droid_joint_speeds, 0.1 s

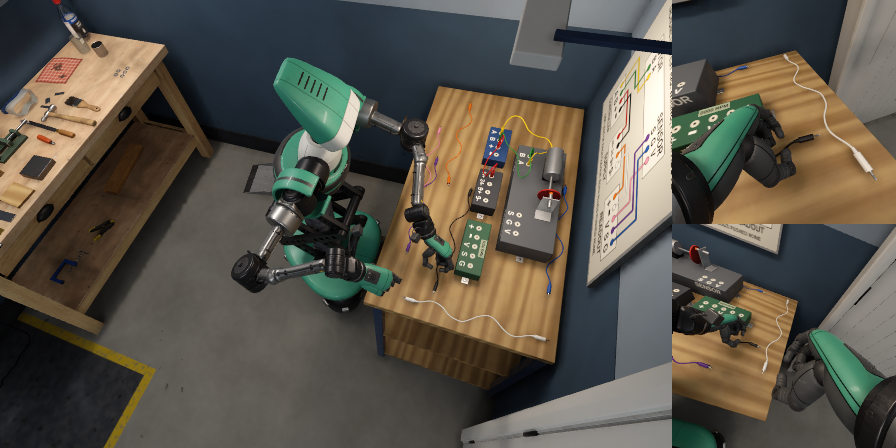R joints 118 103 -74 115 105 -80 27, 415 -395 231, 0 35 -94, 100 -8 -3, 9, tips 18 30 106, 18 64 108, 7 43 74, -10 40 66, -22 39 59. L joints 95 -4 -89 75 48 -61 98, 551 -248 40, -2 -47 -88, -100 -1 2, 9, tips 17 -30 106, 18 -64 108, 6 -44 74, -10 -40 66, -22 -40 59. Torso joints 183. Base. Camera 558 -827 1347, -26 43 -86, 93 34 -11

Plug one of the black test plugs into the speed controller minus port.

[0.00, 0.00, 0.00, 0.00, 0.00, 0.00, 0.00, 0.91, 0.000, 0.000, 0.000, 0.000, 0.000, 0.000, 0.000, 0.000, 0.000, 0.000, 0.000, 0.000, 0.000, 0.000, 0.000, -0.04, -0.10, -0.03, -0.19, 0.01, 0.11, -0.15, 0.91, 0.000, 0.000, 0.000, 0.000, 0.000, 0.000, 0.000, 0.000, 0.000, 0.000, 0.000, 0.000, 0.000, 0.000, 0.000, 0.000, 0.000, 0.000, 0.00]
